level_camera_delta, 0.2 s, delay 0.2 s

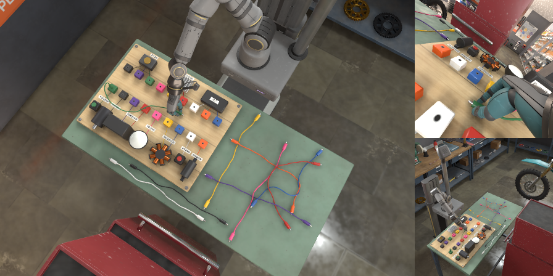R -119 1146 389, 18 98 -12, -54 0 -84, 5, tips 13 23 106, 14 45 106, 5 38 53. Base. Camera 1159, 0 97 24, 100 0 0

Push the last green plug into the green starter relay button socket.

R500500500500500500508t500495499i498510500m500500501 B500500500
